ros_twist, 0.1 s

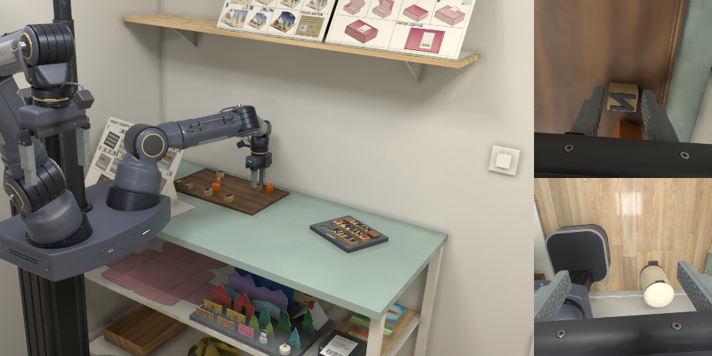R 388 -401 501, 0 0 -100, 0 -100 0, 110. L 119 777 31, 0 0 -100, 9 100 0, 38. Base. Camera 1219 -1094 892, -46 81 -36, 86 51 5

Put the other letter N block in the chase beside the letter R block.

right_twist: {linear: {x: 0.000, y: 0.000, z: 0.000}, angular: {x: 0.00, y: 0.00, z: 0.00}}
right_gripper: {position: 0.110}
left_twist: {linear: {x: -0.003, y: 0.002, z: -0.004}, angular: {x: 0.00, y: 0.00, z: 0.00}}
left_gripper: {position: 0.023}
cmd_vel: {linear: {x: 0.000, y: 0.000}, angular: {z: 0.00}}
